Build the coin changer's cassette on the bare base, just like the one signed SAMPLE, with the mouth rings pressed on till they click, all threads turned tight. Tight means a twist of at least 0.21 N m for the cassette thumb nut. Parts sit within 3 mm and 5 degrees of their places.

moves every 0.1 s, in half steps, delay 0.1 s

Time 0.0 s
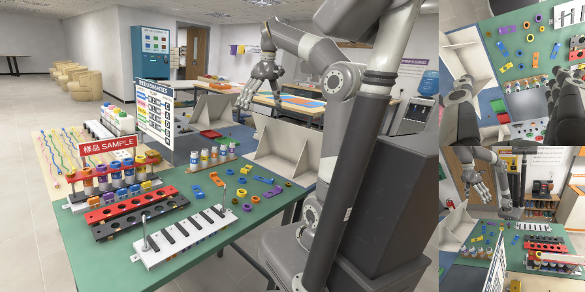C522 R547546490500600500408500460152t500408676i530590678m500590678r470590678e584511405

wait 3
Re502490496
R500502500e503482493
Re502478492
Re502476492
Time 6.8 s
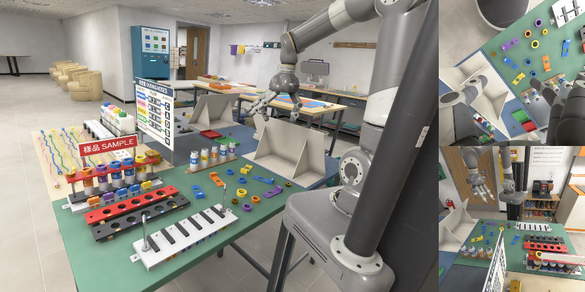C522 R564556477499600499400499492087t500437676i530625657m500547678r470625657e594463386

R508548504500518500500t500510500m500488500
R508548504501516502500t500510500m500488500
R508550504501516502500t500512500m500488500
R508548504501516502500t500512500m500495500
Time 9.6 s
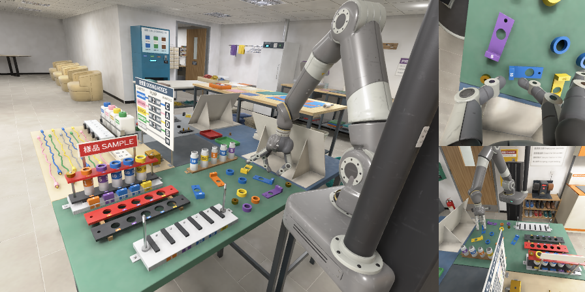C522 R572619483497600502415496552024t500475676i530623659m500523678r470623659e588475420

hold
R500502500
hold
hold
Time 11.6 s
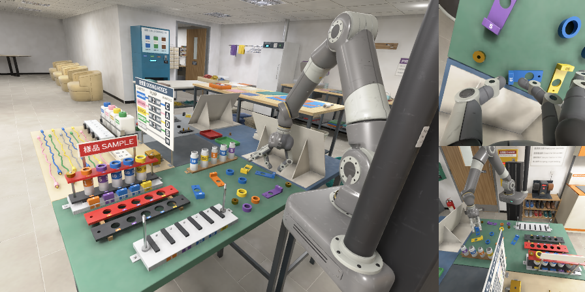C522 R576620496496600501408496540024t500475676i530623659m500523678r470623659e591480428

hold
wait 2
R502512506500498500500
R504526514500496500500
R505538516500496500500
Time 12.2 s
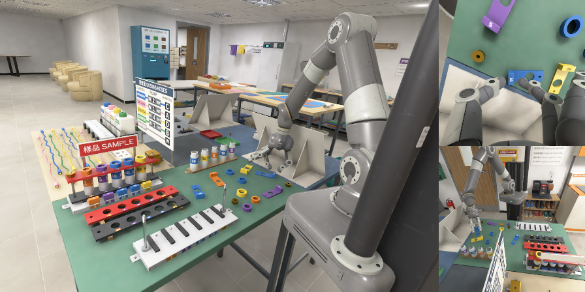C522 R576622497496600501408496539024t500475676i530623659m500523678r470623659e591480429

R505540511t500504500i500502498m500496500r500502498
R503530505t500505500
R501516502m500495500
Rt500505500m500495500
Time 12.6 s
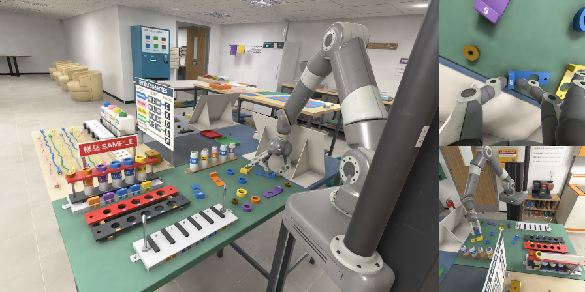C522 R577630499496600501407496538018t500478676i530622659m500520678r470622659e591485435

Rt500505500m500496500
Rm500495500
Rt500501500m500499500
R500498500t500503498i500501499m500493497r500501499
R500490500t500507497i500497502m500488495r500497502
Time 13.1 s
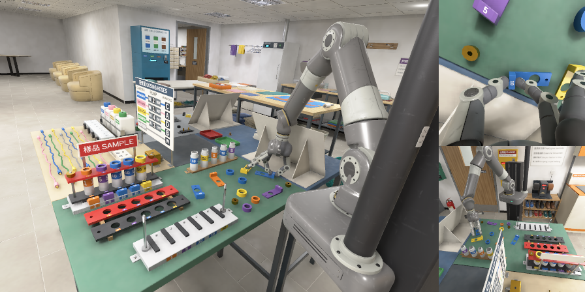C522 R577630499496600501407496538011t500482676i530622659m500516679r470622659e591485436

R498480497t500509496i500493505m500486494r500493505
R483468482500502500500i500492506r500492506
R467458464500504500500t500509497i500495504m500486495r500495504
R444452448502508499500i500498501r500498501
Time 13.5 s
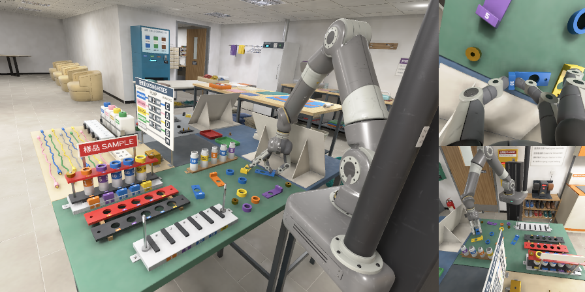C522 R576626497496600502408496538009t500483675i530611668m500515678r470611668e590482432

R428450435502510499500
R418450430502510499500
R414450427502510499500i500502498m500486494r500502498
R413452426499512498500
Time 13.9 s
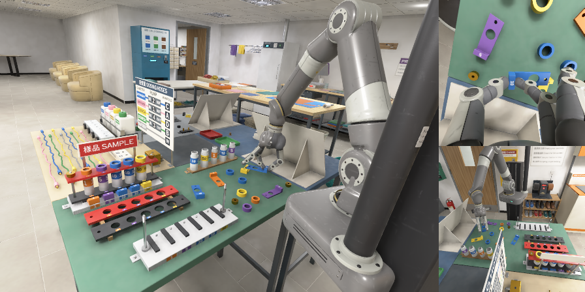C522 R561615484497600504411496544009t500483675i530604673m500515678r470604673e585474417

R412454424499512498500
R412456424500512500500
R412456424500512500500
R414458420502512499500
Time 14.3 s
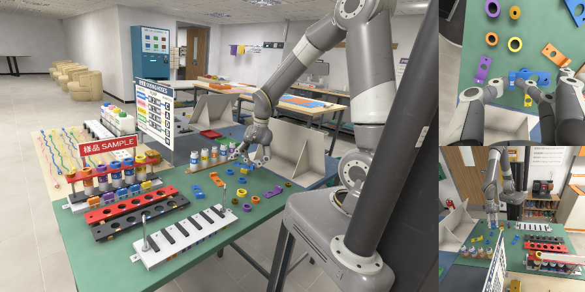C522 R541604467498600505415496553009t500483675i530602674m500515678r470602674e581468402

R415460419502512499500
R417464414499512498500
R420468411499512498500
R424474406502512499500
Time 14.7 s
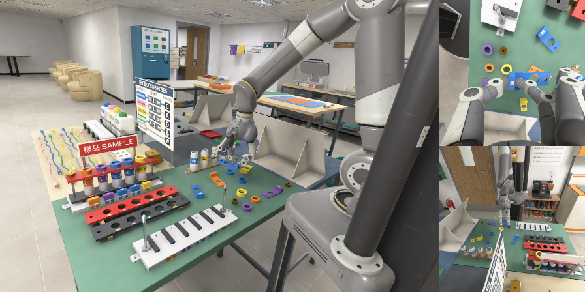C522 R523595448500600507421496561009t500483675i530602674m500515678r470602674e581466392

R428482401502512499500
R436494396500514500500
R444506390500514500500
R459526388499512498500
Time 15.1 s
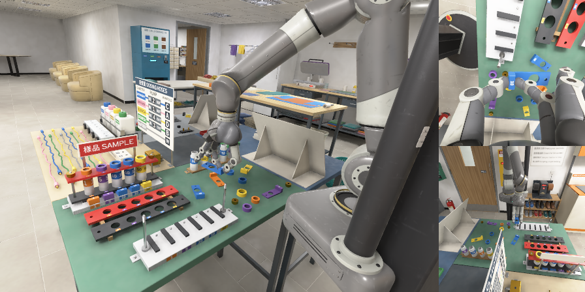C522 R507591426502600508427496568009t500483675i530602674m500515678r470602674e578465386

R473546391501512497500
R487566403500510500500
R499582419500508500500
R505584446
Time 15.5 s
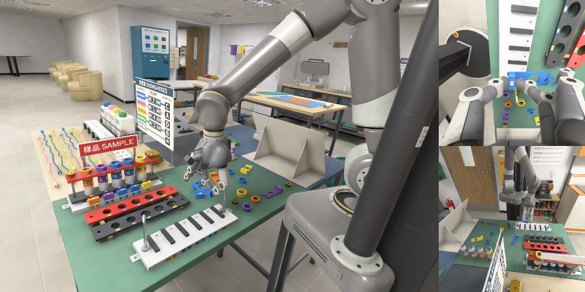C522 R501601402505599509434496575009t500483675i530602674m500515678r470602674e571467385

R506578470498502501500
R505562485
R503542493499502503500
R503524501
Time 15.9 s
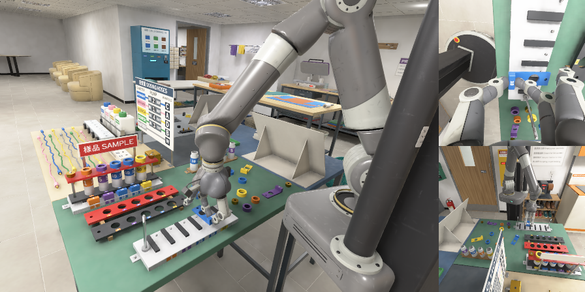C522 R501619394505599509436497576009t500483675i530602674m500515678r470602674e558472387

R501514502
hold
hold
hold
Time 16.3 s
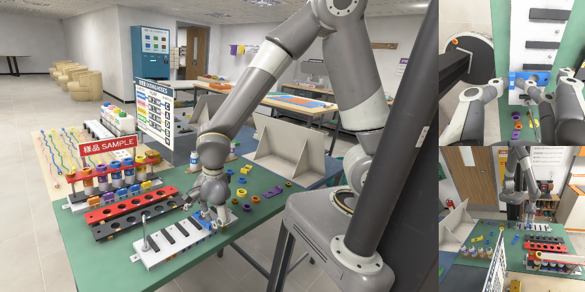C522 R502622394505600509436496577009t500483675i530602674m500515678r470602674e556473387

hold
hold
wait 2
R501500502
R499502506
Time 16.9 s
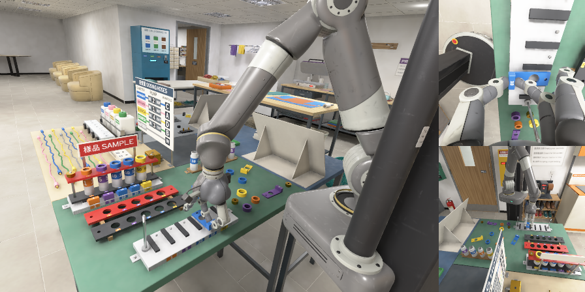C522 R502622394504600509436496577009t500483675i530602674m500515678r470602674e556473387

R499504506
R499508503
R500510500
R499506498
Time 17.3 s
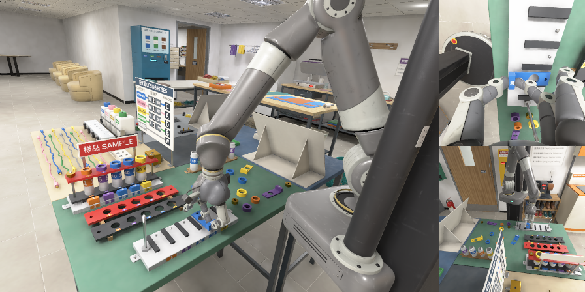C522 R501624395504600509436496577009t500483675i530602674m500515678r470602674e555474388

R499502498498498501500
R500502500494498506500
R504504502491500511500
R505506504492500510500
